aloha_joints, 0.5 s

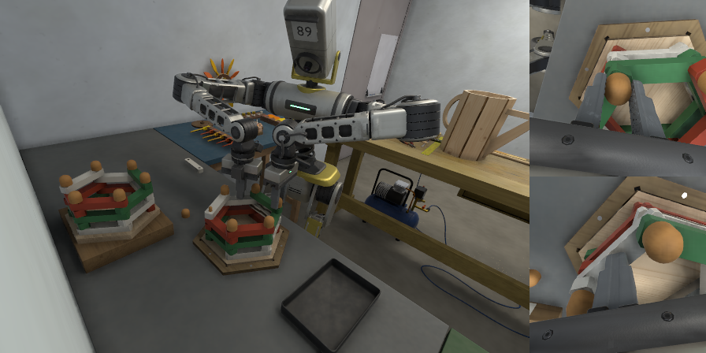R joints 97 21 -103 104 -86 79 -113, 393 -32 106, 0 0 -100, -26 97 0, 0. L joints 108 31 -111 113 100 -74 -12, 382 92 127, 0 0 -100, 100 0 0, 25. Torso joints 433. Base. Camera 956 367 553, -76 -43 -48, -53 84 9
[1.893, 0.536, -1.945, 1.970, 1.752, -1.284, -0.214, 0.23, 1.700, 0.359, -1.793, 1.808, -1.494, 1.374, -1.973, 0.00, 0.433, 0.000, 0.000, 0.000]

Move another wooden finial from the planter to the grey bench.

[1.913, 0.541, -1.923, 1.962, 1.786, -1.311, -0.230, 0.00, 1.680, 0.355, -1.810, 1.798, -1.511, 1.359, -1.976, 0.00, 0.432, 0.000, 0.000, 0.000]
